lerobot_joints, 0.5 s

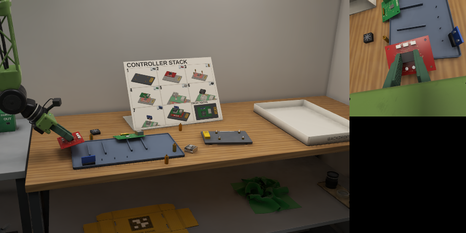R joints -13 35 140 -122 44 -7, 694 1 877, 54 -48 -69, -65 -76 2, 27. Torso joints 580. Base. Camera -277 -849 1402, 86 39 -33, 42 -91 2
{"j1.pos": -12.9, "j2.pos": 35.1, "j3.pos": 140.5, "j4.pos": -121.9, "j5.pos": 43.9, "j6.pos": -6.7, "grip.pos": 26, "t1.pos": 580.0, "forward.pos": 0.0, "left.pos": 0.0, "turn_left.pos": 0.0}

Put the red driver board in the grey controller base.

{"j1.pos": -12.9, "j2.pos": 35.0, "j3.pos": 140.6, "j4.pos": -121.9, "j5.pos": 43.9, "j6.pos": -6.6, "grip.pos": 17, "t1.pos": 580.0, "forward.pos": 68.2, "left.pos": -75.8, "turn_left.pos": -6.8}
